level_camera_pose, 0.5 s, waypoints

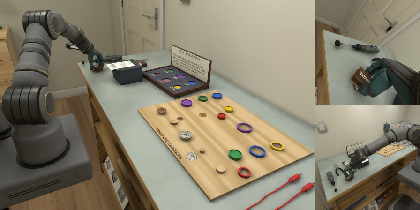R -314 436 1144, 1 100 0, 53 -1 85, 29, tips 13 17 104, 18 59 106, 3 59 105. Base. Camera 456, 0 50 87, 100 0 0
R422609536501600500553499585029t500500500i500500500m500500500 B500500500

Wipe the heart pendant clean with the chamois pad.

R422609537501600500553499585014t501517496i499489497m500493498
